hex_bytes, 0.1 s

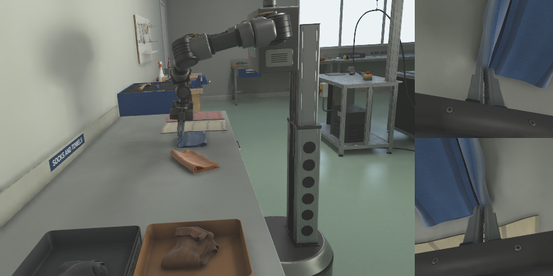R -162 426 1832, -13 99 0, -99 -13 -3, 4. L -155 432 1635, -14 99 0, 99 14 3, 4. Base. Camera 1321, -1 27 96, 100 5 0

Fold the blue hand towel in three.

7FD7A88027B37FF7FFFFF7FF8527FE83C803800FFF800800800
